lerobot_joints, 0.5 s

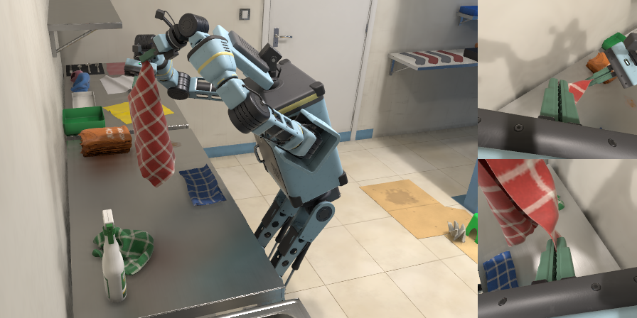R joints 111 20 -40 80 86 -91 -21, 582 -61 1294, 32 67 -67, 95 -27 17, 2. L joints 144 27 -67 76 -87 80 10, 560 86 1460, 66 -49 -56, -67 -72 -16, 2. Torso joints 450. Base. Camera 737 1601 1887, -28 -84 -46, -95 30 3
{"right_j1.pos": 111.0, "right_j2.pos": 20.3, "right_j3.pos": -40.0, "right_j4.pos": 79.5, "right_j5.pos": 85.7, "right_j6.pos": -91.4, "right_j7.pos": -21.1, "right_grip.pos": 2, "left_j1.pos": 144.5, "left_j2.pos": 27.1, "left_j3.pos": -67.3, "left_j4.pos": 75.5, "left_j5.pos": -87.1, "left_j6.pos": 79.6, "left_j7.pos": 9.8, "left_grip.pos": 2, "t1.pos": 450.0, "forward.pos": 0.0, "left.pos": 0.0, "turn_left.pos": 0.0}

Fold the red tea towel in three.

{"right_j1.pos": 120.0, "right_j2.pos": 17.0, "right_j3.pos": -44.9, "right_j4.pos": 67.9, "right_j5.pos": 83.6, "right_j6.pos": -99.6, "right_j7.pos": -32.0, "right_grip.pos": 0, "left_j1.pos": 139.5, "left_j2.pos": 28.0, "left_j3.pos": -63.8, "left_j4.pos": 71.2, "left_j5.pos": -81.4, "left_j6.pos": 79.2, "left_j7.pos": -11.3, "left_grip.pos": 3, "t1.pos": 450.0, "forward.pos": -0.1, "left.pos": 0.1, "turn_left.pos": 0.0}
